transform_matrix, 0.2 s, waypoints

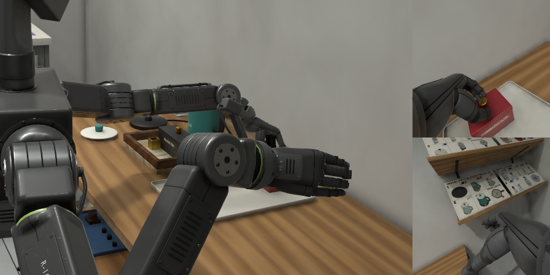R 451 -323 348, 57 69 -45, 80 -58 13, 81, tips 13 -10 103, 18 89 104, 3 90 105, -11 90 102, -24 88 86. L 701 353 79, 10 -36 -93, -100 -4 -9, 21, tips 13 -23 104, 19 -57 105, 5 -56 105, -8 -33 55, -18 -33 51. Base. Camera -1 -1164 724, 30 89 -34, 95 -31 5
right matrix: 0.166 0.803 0.572 0.451 0.435 -0.580 0.688 -0.323 0.885 0.134 -0.446 0.348; gripper: 0.081; thumb: 0.013 -0.010 0.103; index: 0.018 0.089 0.104; middle: 0.003 0.090 0.105; ring: -0.011 0.090 0.102; little: -0.024 0.088 0.086
left matrix: 0.009 -0.995 0.097 0.701 -0.931 -0.044 -0.363 0.353 0.366 -0.087 -0.927 0.079; gripper: 0.021; thumb: 0.013 -0.023 0.104; index: 0.019 -0.057 0.105; middle: 0.005 -0.056 0.105; ring: -0.008 -0.033 0.055; little: -0.018 -0.033 0.051
base: 0.000 0.000 0.000

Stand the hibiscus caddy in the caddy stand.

right matrix: 0.165 0.803 0.572 0.451 0.435 -0.580 0.688 -0.323 0.885 0.135 -0.446 0.348
left matrix: 0.009 -0.995 0.097 0.701 -0.931 -0.044 -0.363 0.353 0.365 -0.087 -0.927 0.079; gripper: 0.000; thumb: 0.014 -0.031 0.103; index: 0.018 -0.051 0.103; middle: 0.004 -0.050 0.102; ring: -0.008 -0.034 0.055; little: -0.018 -0.033 0.050
